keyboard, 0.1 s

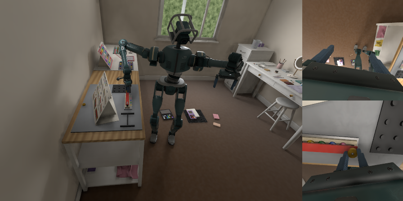R -178 814 1275, 1 100 0, -41 0 91, 27. L 542 506 912, 0 100 0, -99 0 13, 110. Base. Camera 906, 4 59 81, 100 -7 0

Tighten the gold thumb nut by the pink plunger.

R> e5 x27
